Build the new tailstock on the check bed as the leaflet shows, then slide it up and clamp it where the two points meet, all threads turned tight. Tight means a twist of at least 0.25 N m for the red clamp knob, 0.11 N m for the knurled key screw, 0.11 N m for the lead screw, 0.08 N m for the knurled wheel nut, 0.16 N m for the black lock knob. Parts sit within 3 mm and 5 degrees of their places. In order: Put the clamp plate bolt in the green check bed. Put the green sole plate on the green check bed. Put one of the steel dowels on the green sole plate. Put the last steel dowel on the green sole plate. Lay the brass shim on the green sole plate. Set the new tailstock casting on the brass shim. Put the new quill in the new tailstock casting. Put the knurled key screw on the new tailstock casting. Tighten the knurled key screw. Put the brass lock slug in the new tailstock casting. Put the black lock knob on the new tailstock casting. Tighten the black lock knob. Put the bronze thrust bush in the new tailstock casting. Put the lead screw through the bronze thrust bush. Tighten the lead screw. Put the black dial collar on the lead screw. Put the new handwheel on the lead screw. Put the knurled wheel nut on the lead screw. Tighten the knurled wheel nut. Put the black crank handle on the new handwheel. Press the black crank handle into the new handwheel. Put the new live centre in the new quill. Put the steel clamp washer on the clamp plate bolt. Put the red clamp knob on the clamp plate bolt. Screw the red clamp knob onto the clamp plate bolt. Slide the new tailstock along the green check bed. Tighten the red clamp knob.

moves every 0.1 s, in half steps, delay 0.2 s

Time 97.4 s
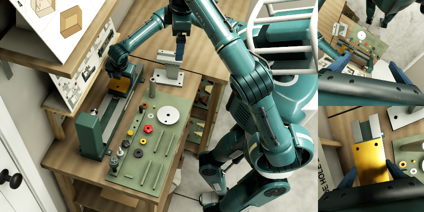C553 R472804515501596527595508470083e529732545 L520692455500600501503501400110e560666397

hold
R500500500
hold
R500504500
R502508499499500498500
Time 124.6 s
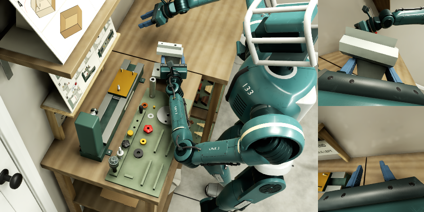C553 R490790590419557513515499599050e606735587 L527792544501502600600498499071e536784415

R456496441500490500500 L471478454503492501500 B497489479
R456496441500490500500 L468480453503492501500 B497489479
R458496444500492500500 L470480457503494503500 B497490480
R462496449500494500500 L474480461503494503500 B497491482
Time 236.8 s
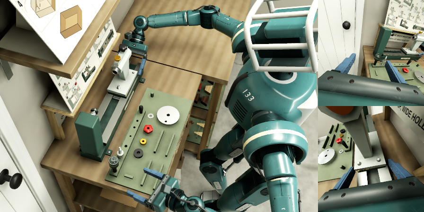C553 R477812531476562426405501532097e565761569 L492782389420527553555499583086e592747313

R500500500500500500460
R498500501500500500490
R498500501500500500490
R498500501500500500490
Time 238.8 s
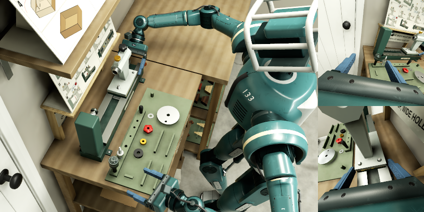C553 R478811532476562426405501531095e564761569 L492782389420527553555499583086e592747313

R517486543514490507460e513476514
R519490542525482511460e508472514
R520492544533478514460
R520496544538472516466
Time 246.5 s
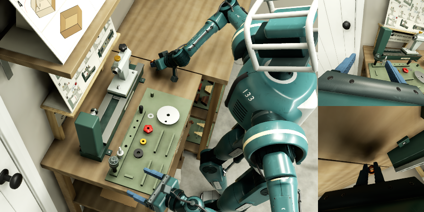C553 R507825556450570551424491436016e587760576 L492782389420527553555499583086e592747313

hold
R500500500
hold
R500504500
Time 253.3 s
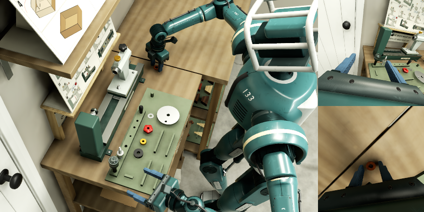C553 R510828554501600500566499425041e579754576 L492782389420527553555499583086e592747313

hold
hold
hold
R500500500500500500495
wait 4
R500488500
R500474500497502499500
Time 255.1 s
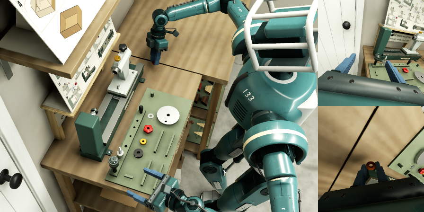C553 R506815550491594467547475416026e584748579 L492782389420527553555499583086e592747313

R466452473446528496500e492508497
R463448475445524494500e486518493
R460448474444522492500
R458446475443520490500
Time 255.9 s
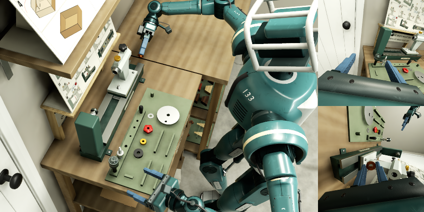C553 R490793540473542413513412454026e578756576 L492782389420527553555499583086e592747313

R461450482453506488500e466550463
R473466488467504491500e474534472
R485482496483502497500
hold
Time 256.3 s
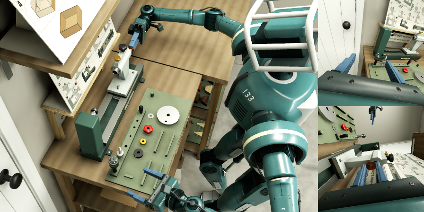C553 R480780535469507405501400493026e569766568 L492782389420527553555499583086e592747313

hold
R501500497500500500500
hold
hold
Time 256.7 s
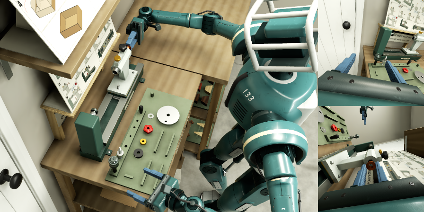C553 R478778535468500405499400500026e568769566 L492782389420527553555499583086e592747313

R498502496
R497502493
R497500488
R497500488e502510495
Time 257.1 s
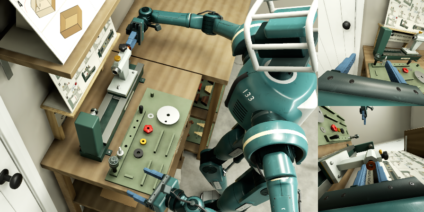C553 R478778534468500405499400501026e568769566 L492782389420527553555499583086e592747313

R497500488e501512493
R497500488
R496500491
R496500491
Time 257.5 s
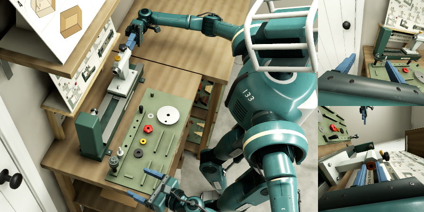C553 R477778532468500405499400501026e568770565 L492782389420527553555499583086e592747313

R498500490
hold
hold
R498500496499500498511
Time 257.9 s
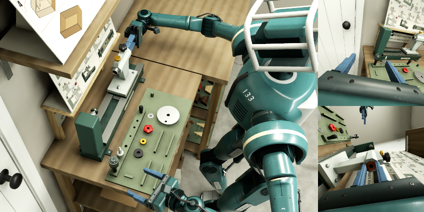C553 R477778530468500405499400501026e567771565 L492782389420527553555499583086e592747313

hold
R498500496
hold
hold
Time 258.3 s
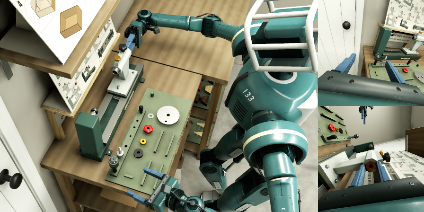C553 R477778530468500405499400501037e567771565 L492782389420527553555499583086e592747313

hold
R505500511e502508495
R514502522500500500507e508514494
R541510512502500499500e539522504
R564518491507500501500e571520516
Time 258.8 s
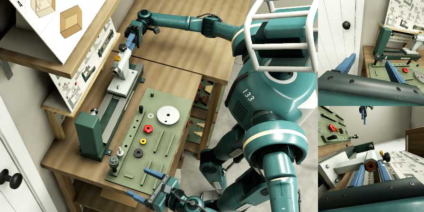C553 R477778531468500405498400501037e567772564 L492782389420527553555499583086e592747313

R559526452525496506500e569502522
R541532416542494512500
R524536397548494514500
R514534395545494513500
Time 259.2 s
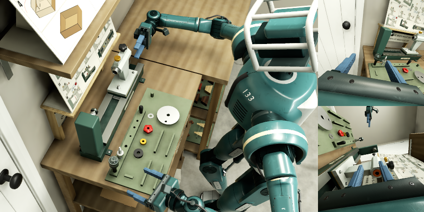C553 R488782528468508405500400492044e579774567 L493782389420527553555499583086e592747313

R507532394544492511500
R503530394543490509500
R499528395542488510500
R499526395541488508500
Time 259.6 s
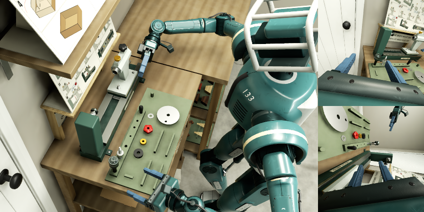C553 R492789505471538412511410458044e581772569 L492782389420527553555499583086e592747313

R497526396543486507500
R495526397545484508500
R494524398547480507500
R491524401548478505500
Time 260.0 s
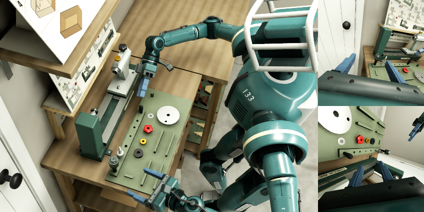C553 R492795481477562425522429433044e567773563 L492782389420527553555499583086e592747313

R486524405551476501500
R482524412553474500500
R474522417551470497500
R468522424548470494500
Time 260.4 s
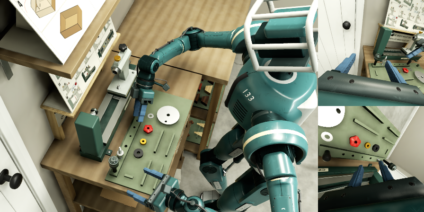C553 R490801459485585450537458417044e543773544 L492782389420527553555499583086e592747313

R460522430541472495500
R456522436537476494500e457440366
R456520445530480493500e475442371
R460516454522484495500
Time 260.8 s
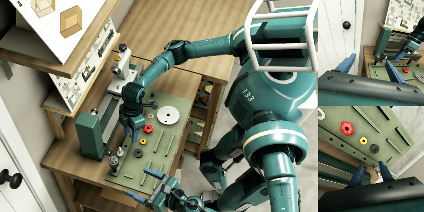C553 R483806442496598482556487418044e526763514 L492782389420527553555499583086e592747313

R471512469513490499500
R488506488504496500500
R497504499
hold
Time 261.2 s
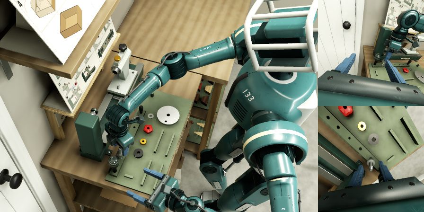C553 R475809432501600500565500424044e523753489 L492782389420527553555499583086e592747313

hold
hold
R500506500
R500512500
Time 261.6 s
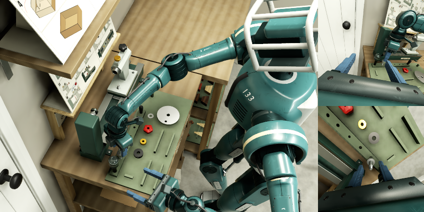C553 R475810431501600500566500424044e524753488 L492782389420527553555499583086e592747313

R500518500
R500520500
R502522499
R502520499501500502500
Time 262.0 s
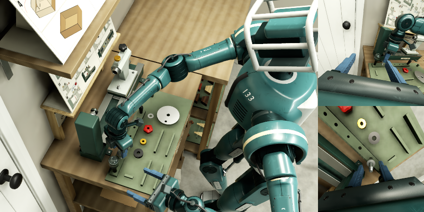C553 R475813432501600500565500424044e524754488 L492782389420527553555499583086e592747313

R500516500
R500512500
hold
R500502500
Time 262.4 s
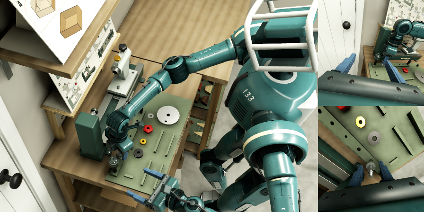C553 R475817432500600501566500424044e525756487 L492782389420527553555499583086e592747313

R500500500500500500460
R500500500500500500460
R500500500500500500460
R500500500500500500467
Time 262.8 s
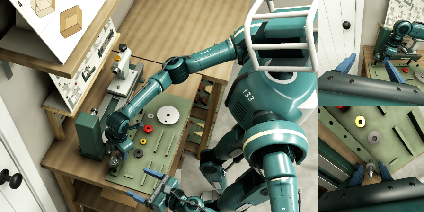C553 R475817432500600501566500424037e525756487 L492782389420527553555499583086e592747313

hold
hold
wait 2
R500488500
R500474500
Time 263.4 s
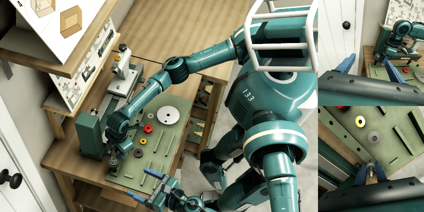C553 R475817432500600501566501424024e525756487 L492782389420527553555499583086e592747313

R500462500
R501454502498498501500
R509450516489488505500
R516446530478480510500e489504603
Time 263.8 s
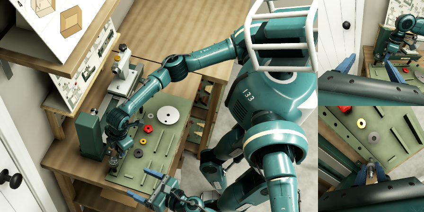C553 R475811431500600500566500425024e524754488 L492782389420527553555499583086e592747313

R522452549472472515500e502514631
R526458567464464518500e520526649
R529468579461460522500e542532657
R527476589463464525500
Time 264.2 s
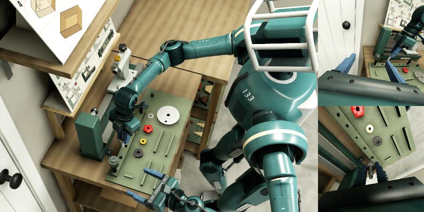C553 R478800440492598482578495438024e523755508 L492782389420527554555499583086e592747313

R527484595468466525500
R525488596470470526500
R525490596472474526500
R525492596476476524500
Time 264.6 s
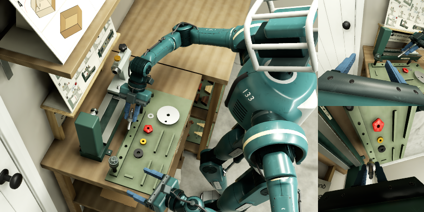C553 R484795460483587453593498462024e535762541 L492782389420527554555499583086e592747313

R524492597477478526500
R522490598478480525500
R520490598479482527500
R520488598480484529500
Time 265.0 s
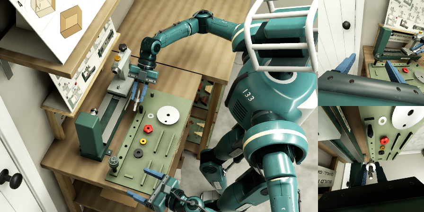C553 R489793481477572434597511478024e557764563 L492782389420527554555499583086e592747313

R518486599482484528500
R516486600482484528500
R514484599481486531500
R510480601479486531500e543484513
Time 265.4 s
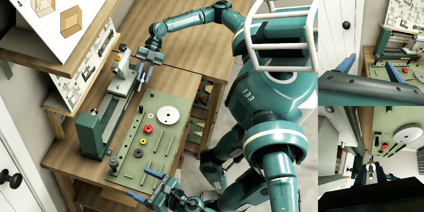C553 R494790504472555421595529487024e577759574 L492782389420526554555499583086e592747313

R503476599478486534500e522496505
R491472598476488539500e508520494
R474468593476492544500e480558476
R452464585474492549500e441586452
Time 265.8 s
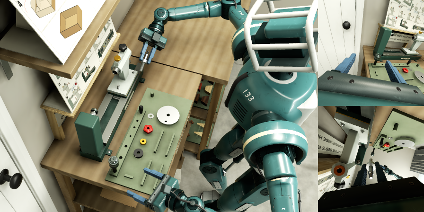C553 R495786527469534411586550489024e587756577 L492782389420527553555499583086e592747313

R442470561474492545500
R442480528480494533500
R459488505489496520500
R480494496
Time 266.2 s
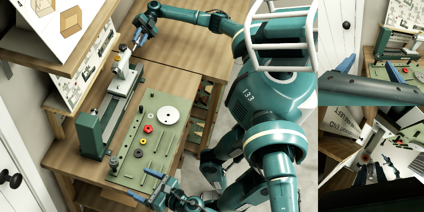C553 R485779543467505406566573480024e576769569 L492782389420527553555499583086e592747313

hold
hold
hold
hold
R499500498498500501500
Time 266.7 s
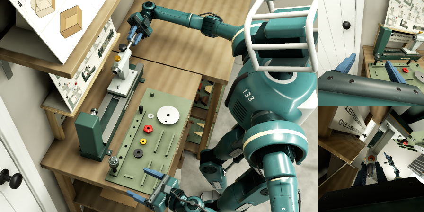C553 R481778543468501405562576479024e568771565 L492782389420527553555499583086e592747313

R498500495
R498500490
R498498490
R498498490
R497500488
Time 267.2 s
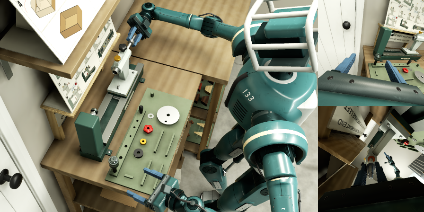C553 R481778542468500405561576479024e568772565 L492782389420527553555499583086e592747313

R497500488
R498500490498498501500
R497500488
R497498488
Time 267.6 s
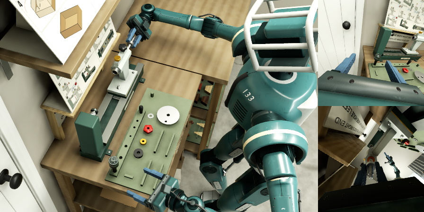C553 R480778540468500405561576479024e568772564 L492782389420527553555499583086e592747313

R497498488
R497500488
R498500490e499510492
R498500490e498512490
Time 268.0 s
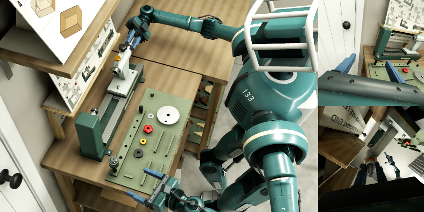C553 R480778537468499405561576479024e567773564 L492782389420527553555499583086e592747313

R497500488
R496500486
R497500488
R497500488
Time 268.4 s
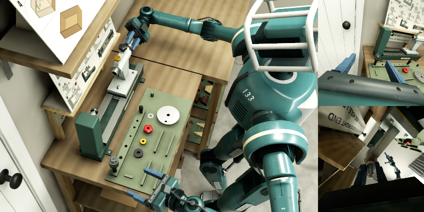C553 R479778535468499405561576479024e567775562 L492782389420527553555499583086e592747313

R497500488
R497500488
R497500488
R497500488
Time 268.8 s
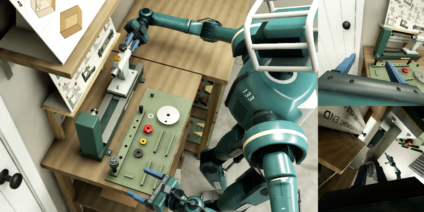C553 R478778533468499405561576479024e567775562 L492782389420527553555499583086e592747313

hold
hold
R498500496485498456500
R498500496469498411500
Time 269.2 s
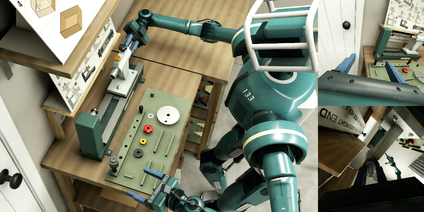C553 R478778531468499405561576479024e567776561 L492782389420527553555499583086e592747313

R500500496465498397500e504484514
R500500496464498396500e504490509
R500500496464498396500
R500500496466498395500e499500498
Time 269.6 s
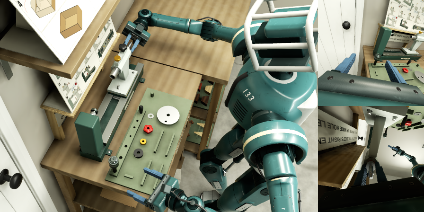C553 R477778531468499405590531469024e567774563 L492782389420527553555499583086e592747313

R500500496464496396500
R500500496464496396500e497502497
R502500495463496394500
R502500495463496394500e499502498
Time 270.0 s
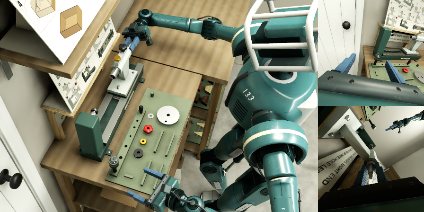C553 R477778531467499405582450472025e568773563 L492782389420527553555499583086e592747313

R502500495464496396500
R502500495462496396500e498502496
R502498495462496396500
R502498495462496396500e498502496
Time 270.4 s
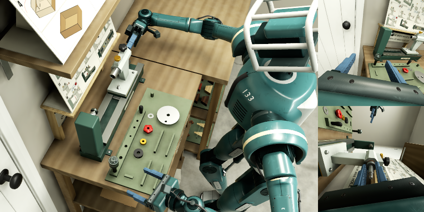C553 R477778531467500405519402494024e568773564 L492782389420527553555499583086e592747313

R502498495464498396500e499506494
R502498495464498396500
R502498495462498396500e500500500
R502498495462498396500
